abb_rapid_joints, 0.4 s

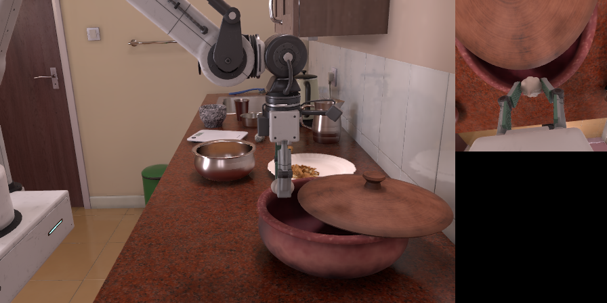R joints -5 27 132 0 90 5, 641 55 150, 0 0 -100, 0 -100 0, 43. Torso joints 360. Base. Camera 577 -679 452, -5 95 -30, 100 4 -4
MoveAbsJ [-5.1,27.2,131.6,0.3,89.9,4.8], vmax, fine, tool0;
g_MoveTo 42.8;
Set_torso [360.0];
Set_base [0.0,0.0,0.0];

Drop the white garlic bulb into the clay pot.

MoveAbsJ [-5.2,28.6,133.5,0.3,89.9,4.9], vmax, fine, tool0;
g_MoveTo 39.2;
Set_base [0.0,0.2,0.0];
